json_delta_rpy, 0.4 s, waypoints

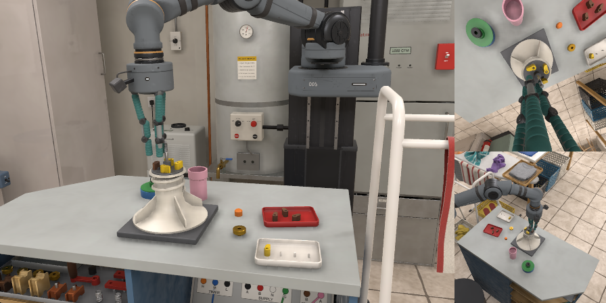R 553 -364 188, 0 0 -100, -28 96 0, 19. Camera 1385 13 436, -93 -23 -28, -24 97 -2

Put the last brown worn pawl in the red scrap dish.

{"arm": {"position": {"x": -0.8, "y": -1.6, "z": -26.3}, "rotation": {"roll": -0.2, "pitch": -0.2, "yaw": 0.2}}}
